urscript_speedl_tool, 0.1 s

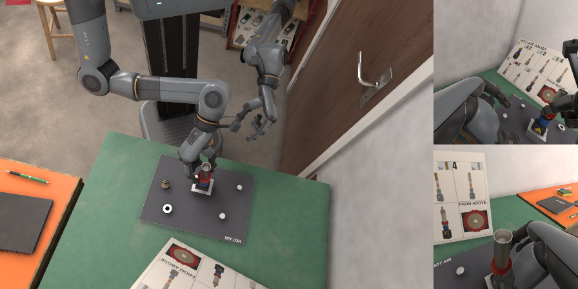R 34 737 256, 33 86 -40, -86 9 -51, 20, tips 16 21 123, 26 70 125, 6 45 64, -14 43 56. L 152 697 381, -64 61 -47, -59 0 80, 28, tips 17 -16 123, 26 -76 125, 6 -44 74, -13 -40 66. Camera 864, 9 90 43, 100 -10 0

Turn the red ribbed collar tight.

speedl(in_tool([0.008, 0.013, 0.000, 0.78, -0.16, -1.35]), a=5) # right
rq_move(199) # right
set_thumb([-0.001, -0.015, -0.001]) # right
set_index([0.001, 0.017, 0.000]) # right
set_middle([0.000, 0.000, 0.000]) # right
set_ring([0.000, 0.000, 0.000]) # right
speedl(in_tool([0.000, 0.000, 0.000, 0.00, 0.00, 0.00]), a=5) # left
rq_move(181) # left
set_thumb([0.000, 0.000, 0.000]) # left
set_index([0.000, 0.000, 0.000]) # left
set_middle([0.000, 0.000, 0.000]) # left
set_ring([0.000, 0.000, 0.000]) # left
